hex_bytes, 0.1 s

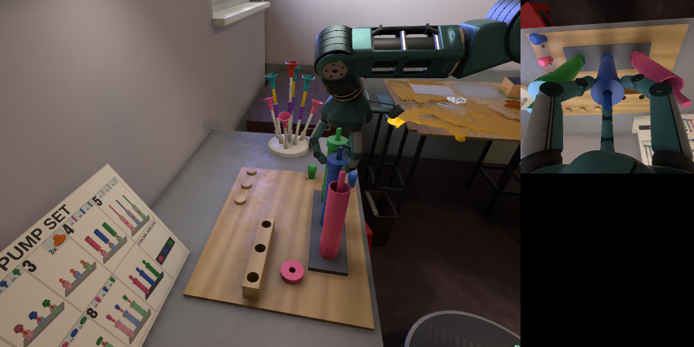R 168 328 530, 0 100 0, -70 0 -71, 46, tips 0 -30 152, 27 16 152, -27 16 152. Base. Camera 549, -1 56 83, 100 2 0

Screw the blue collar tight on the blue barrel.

8007F77F57FF7FD858CAA800800800800800800800800800800800800
